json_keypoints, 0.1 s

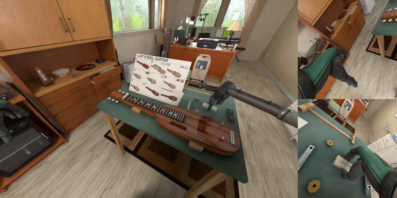R 643 -410 841, 1 -1 -100, 80 -60 1, 46, tips 15 14 125, 24 75 125, 6 75 125, -10 40 66, -21 39 60. L 365 452 1008, 1 -1 -100, -88 -47 0, 96, tips 15 12 123, 21 -106 124, 4 -106 125, -13 -107 122, -28 -104 102. Base. Head 0 30. Camera 155 0 1289, 78 0 -62, 0 -100 0
{"right": {"points": [642.6, -409.0, 961.0, 617.1, -389.9, 840.7, 669.6, -429.6, 841.3], "thumb": [15.4, 13.7, 124.7], "index": [23.6, 74.6, 125.5], "middle": [6.3, 74.6, 125.2], "ring": [-9.6, 40.3, 65.8], "little": [-21.5, 39.3, 59.7]}, "left": {"points": [363.6, 452.6, 1128.4, 313.4, 424.5, 1008.1, 415.7, 479.2, 1008.6], "thumb": [15.1, 12.0, 123.1], "index": [21.1, -105.7, 124.2], "middle": [4.0, -106.2, 125.3], "ring": [-12.5, -106.9, 121.6], "little": [-28.2, -104.4, 102.2]}, "base": [0.0, 0.0, 0.000], "head": [0.000, 0.524]}

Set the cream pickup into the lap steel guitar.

{"right": {"points": [642.7, -409.1, 961.3, 620.4, -392.4, 841.1, 666.4, -427.2, 841.6], "thumb": [15.4, 18.2, 124.7], "index": [23.6, 69.6, 125.5], "middle": [6.3, 69.6, 125.2], "ring": [-9.6, 40.3, 65.9], "little": [-21.3, 39.3, 59.7]}, "left": {"points": [363.7, 452.3, 1128.4, 313.4, 424.4, 1008.1, 415.7, 479.1, 1008.7], "thumb": [15.0, 12.0, 123.1], "middle": [3.9, -106.2, 125.3], "ring": [-12.6, -106.9, 121.5]}, "base": [0.2, 0.1, 0.000]}
